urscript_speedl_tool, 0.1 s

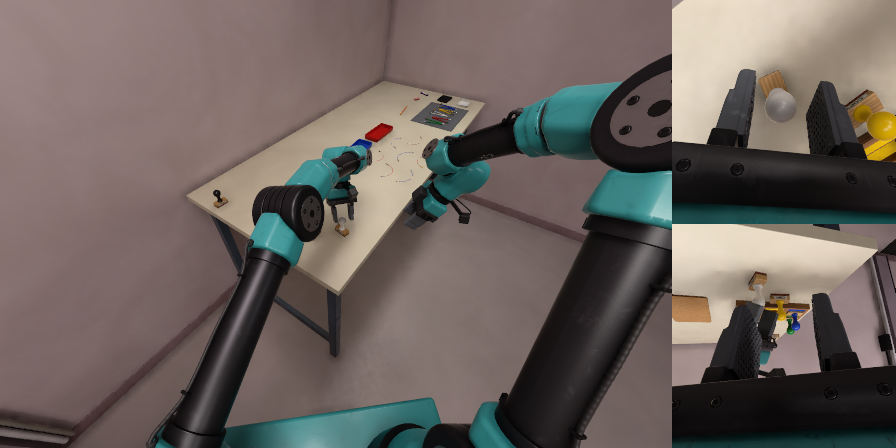R 215 522 534, -48 87 8, -15 0 -99, 43. L 24 620 635, 11 86 -49, -98 0 -21, 43. Camera 703, 0 72 70, 100 0 0

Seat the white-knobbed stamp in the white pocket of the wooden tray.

speedl(in_tool([0.000, 0.000, 0.000, 0.00, 0.00, 0.00]), a=5) # right
rq_move(138) # right
speedl(in_tool([-0.052, 0.007, 0.079, 0.00, 0.00, 0.00]), a=5) # left
rq_move(138) # left
